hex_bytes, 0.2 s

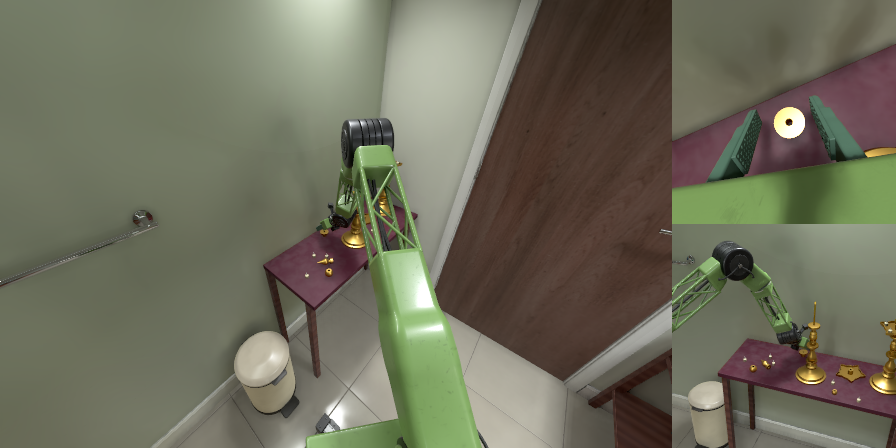R -67 746 1025, -44 68 58, 79 0 61, 64. Base. Head -9 35. Camera 1504, 0 58 81, 100 0 0

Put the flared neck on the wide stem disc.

7987FE86280080080079B800800800800800
